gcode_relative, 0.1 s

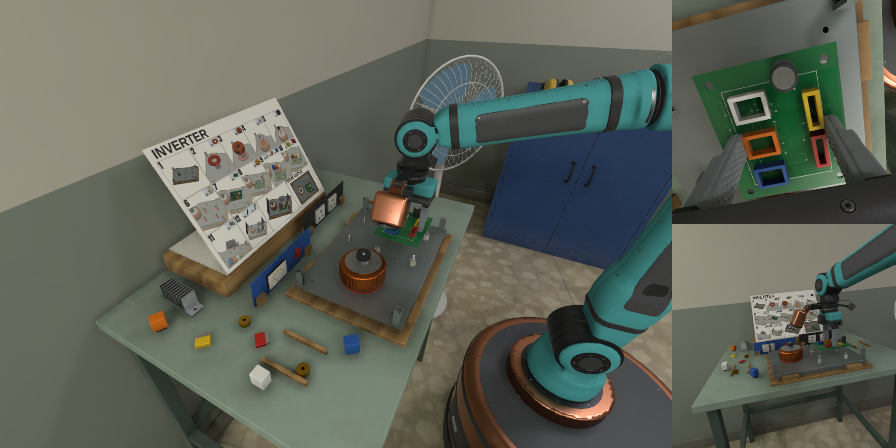R 471 253 916, 1 -1 -100, -94 -34 0, 68. Base. Camera 77 818 1385, 62 -53 -58, -66 -75 -1

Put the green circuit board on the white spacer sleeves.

G91 G1 X-1.3 Y0.7 Z-2.4 A0.0 B0.0 C0.0 S56.5
